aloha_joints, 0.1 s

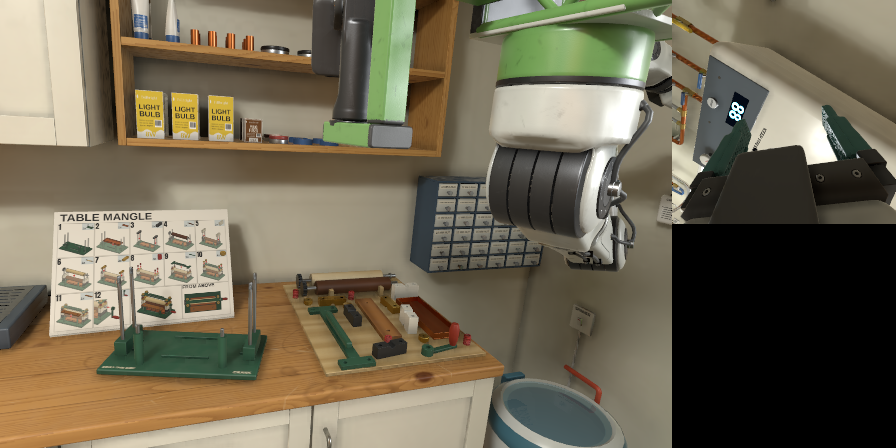R joints 73 63 -13 107 -33 -105 -113, 419 -587 1504, -24 -93 -29, 54 -37 75, 94. Torso joints 574. Base. Camera 35 441 1423, 84 -48 -23, -48 -87 6
[1.268, 1.104, -0.219, 1.876, -0.569, -1.833, -1.970, 1.00, 0.574, 0.000, 0.000, 0.000]

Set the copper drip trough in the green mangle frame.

[1.360, 1.019, -0.409, 1.942, -0.411, -1.804, -1.957, 1.00, 0.574, 0.000, 0.000, 0.000]
